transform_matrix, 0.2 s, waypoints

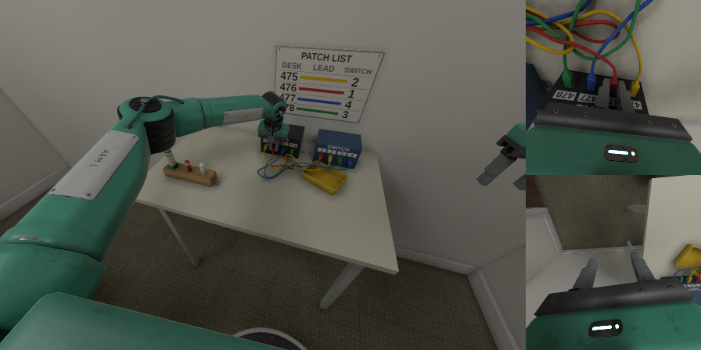R 519 -436 236, 0 0 -100, 0 100 0, 60. L 801 94 55, 25 -2 -97, 11 99 0, 14. Camera 137 14 532, 71 14 -69, 19 -98 0
right matrix: -1.000 -0.004 0.002 0.519 -0.004 1.000 0.000 -0.436 -0.002 0.000 -1.000 0.236; gripper: 0.060
left matrix: -0.962 0.110 0.248 0.801 0.108 0.994 -0.024 0.094 -0.249 0.003 -0.968 0.055; gripper: 0.014

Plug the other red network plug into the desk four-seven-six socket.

right matrix: -1.000 -0.004 0.002 0.520 -0.004 1.000 0.000 -0.436 -0.002 0.000 -1.000 0.236
left matrix: -0.963 0.112 0.246 0.796 0.109 0.994 -0.023 0.096 -0.247 0.005 -0.969 0.068; gripper: 0.004
